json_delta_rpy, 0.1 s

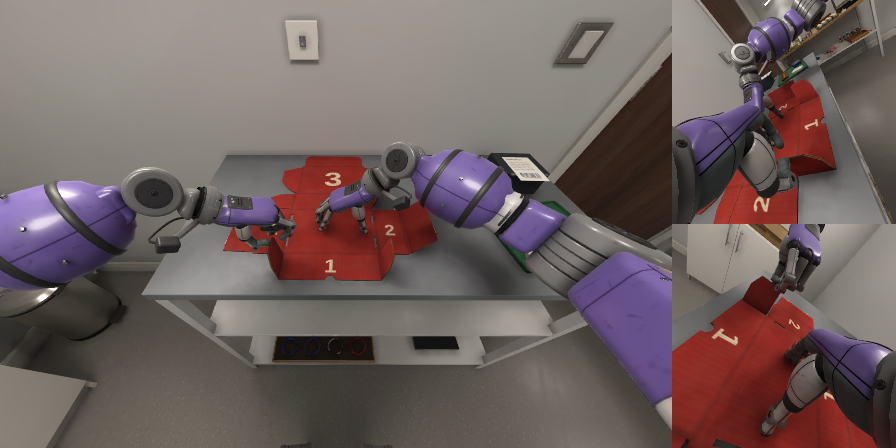R 549 -19 16, 1 3 -100, 10 99 3, 95, tips 15 -8 124, 21 102 125, 4 102 125, -13 103 121. L 467 127 63, 8 -19 -98, -32 92 -21, 8, tips 18 -31 103, 18 -65 108, 6 -44 74, -10 -40 66. Base. Head 0 48. Camera 176 -1 443, 67 0 -74, 0 -100 0

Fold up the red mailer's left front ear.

{"right": {"grip": 0.98}, "left": {"position": {"x": -0.2, "y": -10.8, "z": -0.6}}}
